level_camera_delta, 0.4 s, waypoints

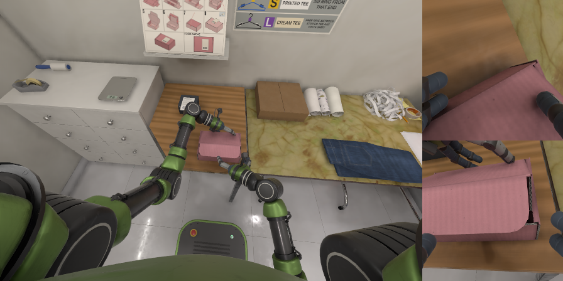R 99 654 325, -12 60 79, 99 15 4, 110, tips 0 -64 145, 12 63 147, -12 63 146. L 82 706 521, 54 82 18, 74 -36 -56, 86, tips 0 52 146, 12 -51 148, -12 -51 148. Base. Camera 1532, 0 84 55, 100 0 0

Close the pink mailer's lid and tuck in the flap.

R509514526499498502501t500499500i500500500m500500500 L501507502496500496516t500509499i500493499m500493499 B500500500
